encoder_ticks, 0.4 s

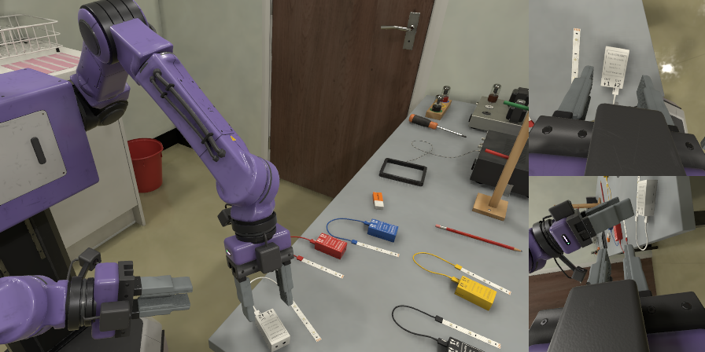R joints 70 46 96 118 18 25 -56, 530 35 107, 56 78 -26, 1 -32 -95, 20. L joints 137 -13 2 83 36 -42 -25, 630 122 67, 30 -17 -94, -48 -88 0, 58. Torso joints 595. Camera 840 -197 558, -48 69 -54, 82 57 1
2839,2575,3142,3393,2251,2336,1409,20,3611,1901,2067,2997,2454,1570,1768,58,595

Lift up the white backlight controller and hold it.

2838,2576,3143,3394,2250,2337,1409,20,3509,1901,2067,2912,2412,1600,1802,53,596
